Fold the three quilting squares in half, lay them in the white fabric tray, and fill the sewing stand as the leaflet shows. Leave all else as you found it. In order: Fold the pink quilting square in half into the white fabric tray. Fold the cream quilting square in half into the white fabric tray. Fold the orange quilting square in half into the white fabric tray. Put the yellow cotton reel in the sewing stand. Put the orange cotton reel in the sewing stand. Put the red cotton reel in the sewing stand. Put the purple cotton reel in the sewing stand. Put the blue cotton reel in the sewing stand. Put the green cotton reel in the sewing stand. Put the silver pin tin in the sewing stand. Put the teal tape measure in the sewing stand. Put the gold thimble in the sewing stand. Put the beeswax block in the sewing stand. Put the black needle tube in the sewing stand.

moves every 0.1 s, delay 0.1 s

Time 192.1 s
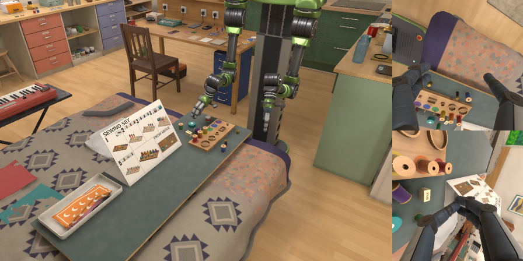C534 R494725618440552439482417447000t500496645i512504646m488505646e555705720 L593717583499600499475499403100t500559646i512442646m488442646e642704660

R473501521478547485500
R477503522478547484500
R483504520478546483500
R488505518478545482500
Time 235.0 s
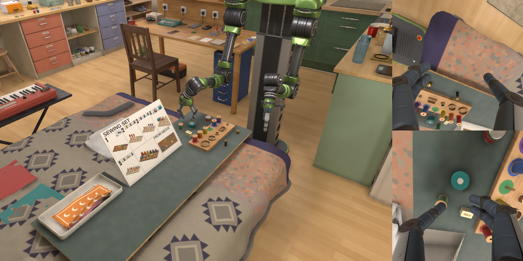C534 R483739637506600499595494470043t500469645i512529646m488529646e543699705 L593717583499600499475499403100t500559646i512442646m488442646e642704660

R472515498499502500500
R483518499
R492522499
R498526500
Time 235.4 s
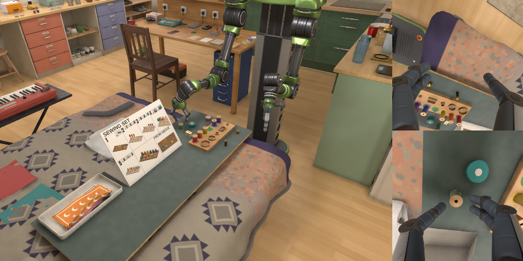C534 R474744636507600498595493468043t500469645i512529646m488529646e537696702 L593717583499600499475499403100t500559646i512442646m488442646e643705660

R500525501500500501500
R501521501
R501513501
hold
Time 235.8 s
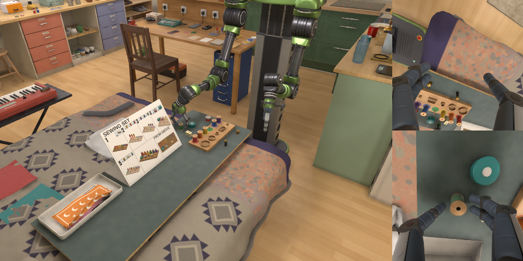C534 R473752636506600498595494468043t500469645i512529646m488529646e537696702 L593717583499600499475499403100t500559646i512442646m488442646e643705660

hold
hold
hold
R499499500t500508500i500493500m500492500
R498499499t500512500i500489500m500489500
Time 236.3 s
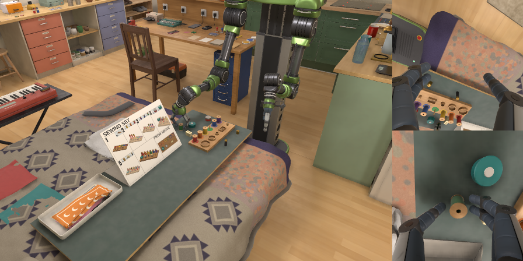C534 R473753636506600498595494468043t500469645i512529646m488529646e537696702 L593717583499600499475499403100t500559646i512442646m488442646e643705660

Rt500511500i500489500m500489500
Rt500505499i500496500m500496500
Rt500513495i500491497m500490497
R500500501t500521490i500484494m500485494
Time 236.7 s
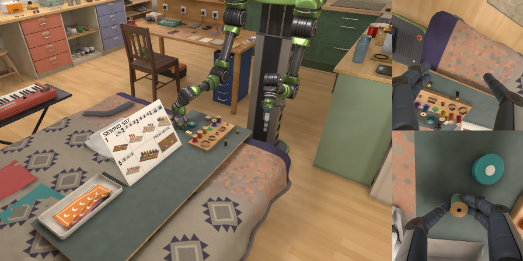C534 R473753636506600498595494468024t500479645i512520646m488520646e537696702 L593717583499600499475499403100t500559646i512442646m488442646e643705660

Rt500521490i500483493m500483493
Rt500520491i500482493m500482493
Rt500519492
Ri500482494
hold
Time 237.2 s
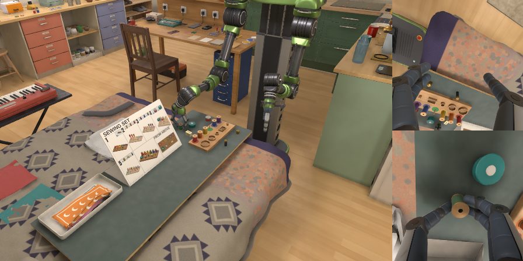C534 R473753636506600498595494468019t500483643i512519646m488519646e537696702 L593717583499600499475499403100t500559646i512442646m488442646e643705660

hold
R501494501
R501488501
R501481500
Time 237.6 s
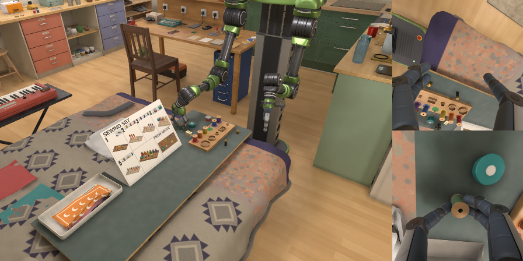C534 R473753636506600498595494468019t500483643i512519646m488519646e537696702 L593717583499600499475499403100t500559646i512442646m488442646e643705660

R503476500
R505474500
R508474500
R516477498499500499500
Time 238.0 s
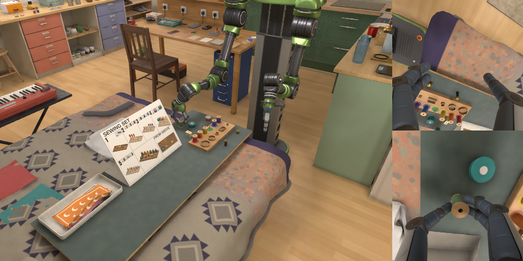C534 R473747636506600498595494468019t500483643i512519646m488519646e537696702 L593717583499600499475499403100t500559646i512442646m488442646e643705660

R524480497499500498500
R533483495498500497500
R539486494498500497500
R542490494498500497500
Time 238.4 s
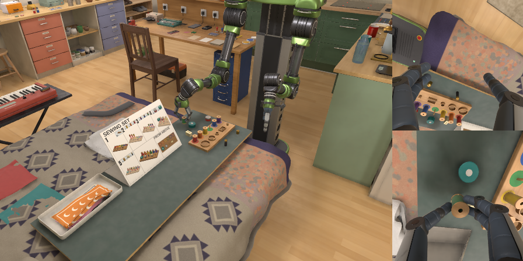C534 R480740635507600497594492468019t500483643i512519646m488519646e539697702 L593717583499600499475499403100t500559646i512442646m488442646e643705660

R543493494
R542496495
R541498497
R540499498500500499500
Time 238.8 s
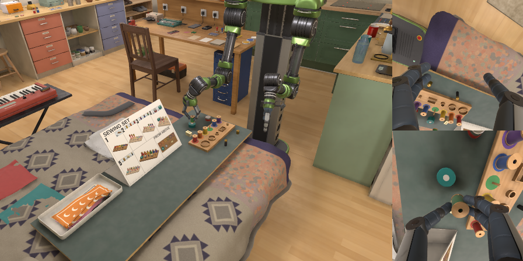C534 R493737632509599495594490468019t500483643i512519646m488519646e545699704 L593717583499600499475499403100t500559646i512442646m488442646e643704660

R539500499
R539500498t500518493i500482493m500481493
R537501496
R533502494
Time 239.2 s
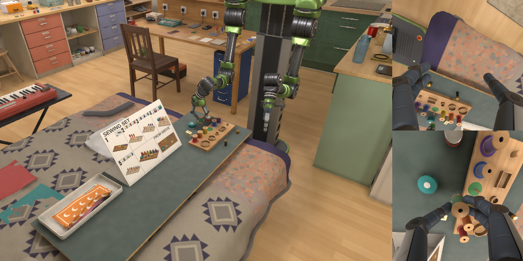C534 R506737631510599495594489468019t500482643i512519646m488519646e549700706 L593717583499600499475499403100t500559646i512442646m488442646e642704660

R528504493
R522504493
R516504494
R509502496i500483493m500483493
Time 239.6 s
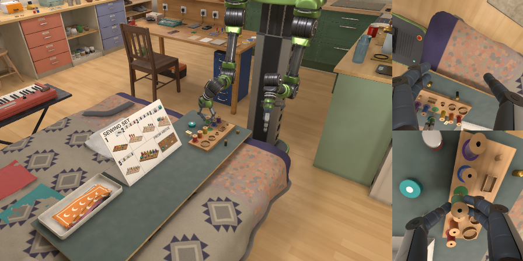C534 R516738629510599495594489468019t500482644i512518646m488518646e552701706 L593717583499600499475499403100t500559646i512442646m488442646e642704660

hold
R502500500
hold
hold
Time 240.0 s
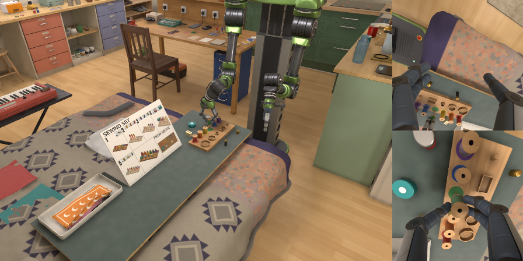C534 R518739628510599495594489468019t500482644i512518646m488518646e553701706 L593717583499600499475499403100t500559646i512442646m488442646e642704660

hold
R500500501500500501500
R501501501501500502500
R501503501
R501504501
R500504501500500501500
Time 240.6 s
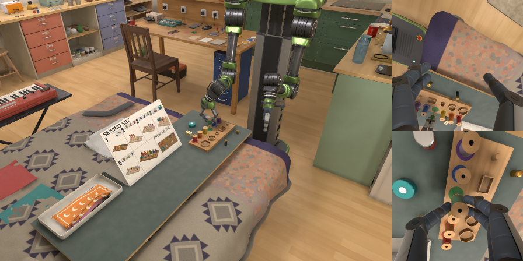C534 R518740628509600496594491468019t500482644i512518646m488518646e553701706 L593717583499600499475499403100t500559646i512442646m488442646e642704660

R500505501t500518493
R500506501
R501508501
R501509501
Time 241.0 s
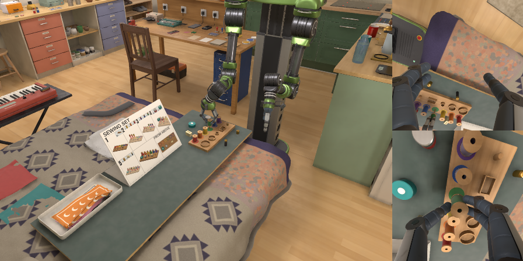C534 R518741628508600496594491468019t500482644i512518646m488518646e553701706 L593717583499600499475499403100t500559646i512442646m488442646e642704660

R500510501
R500511501
R500511501
R500511501
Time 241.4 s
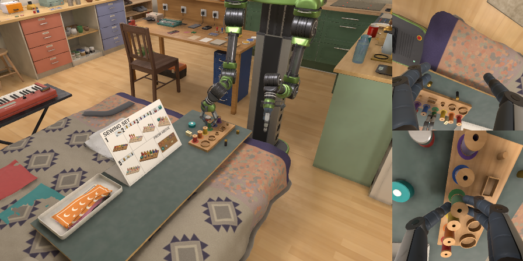C534 R518745628508600496594491468019t500482644i512518645m488518646e554701707 L593717583499600499475499403100t500559646i512442646m488442646e642704660

R500509500
R500508501
R501505501
R501503501
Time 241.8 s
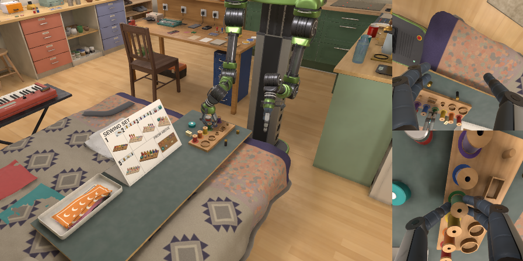C534 R518748628508600496594491468019t500482644i512518645m488518646e554701707 L593717583499600499475499403100t500559646i512442646m488442646e642704660

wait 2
Rt500514495i500488495m500487495
Rt500505499i500496499m500496499
Rt500499500i500501500m500501500
Rt500498500i500502500m500502500
Rt500497500i500503500m500503500
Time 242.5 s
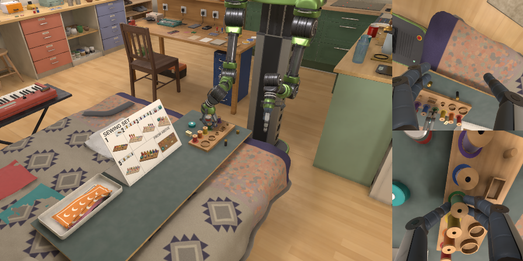C534 R518749628508600496594491468021t500480644i512519646m488519646e554701707 L593717583499600499475499403100t500559646i512442646m488442646e642704660

Rt500496500i500504500m500504500
Rt500491500i500509500m500509500
Rt500492501i500508501m500508501
hold
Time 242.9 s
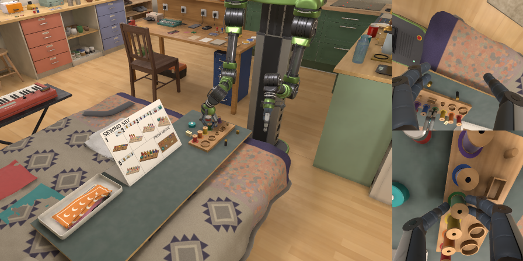C534 R519749628508600496594491468031t500475645i512524646m488524646e554701708 L593717583499600499475499403100t500559646i512442646m488442646e642705660

Rt500497501
R500499501
R500494501m500501500
R500487501
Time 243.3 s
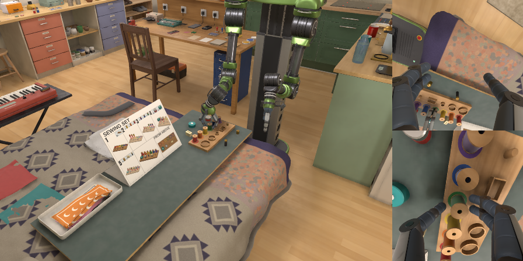C534 R519749628508600496594491468043t500469646i512529647m488529647e554701708 L593717583499600499475499403100t500559646i512442646m488442646e642704660

R500478501
R500472501
R500472500
R500477500
